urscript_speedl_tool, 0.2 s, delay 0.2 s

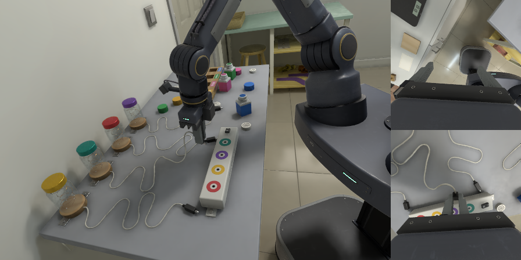R -60 387 507, -7 99 7, 42 -4 91, 12. L 200 222 60, 0 100 0, -25 0 97, 110. Base. Camera 1296, -11 58 81, 98 19 0

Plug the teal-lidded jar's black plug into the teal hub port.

speedl(in_tool([-0.069, 0.049, -0.035, 0.01, 0.71, 0.10]), a=5) # right
rq_move(255) # right
speedl(in_tool([0.000, 0.000, 0.000, 0.00, 0.00, 0.00]), a=5) # left
rq_move(0) # left
set_base([0.000, 0.000, 0.00])
